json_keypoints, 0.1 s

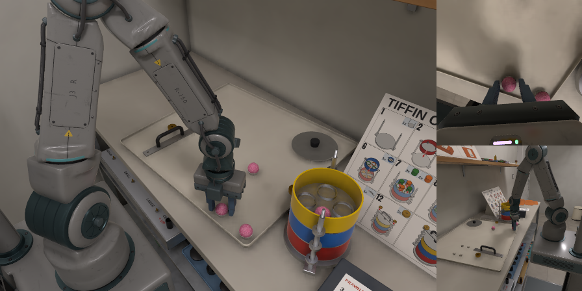R 359 -54 27, 0 0 -100, 54 -84 0, 41. Base. Camera 55 -482 668, 45 62 -64, 79 -62 -5
{"arm": {"points": [359.3, -54.2, 146.9, 342.5, -28.2, 27.1, 375.4, -79.5, 26.8]}, "base": [0.0, 0.0, 0.000]}

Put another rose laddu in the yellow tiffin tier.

{"arm": {"points": [359.0, -54.4, 145.3, 342.4, -28.3, 25.4, 375.3, -79.6, 25.2]}}
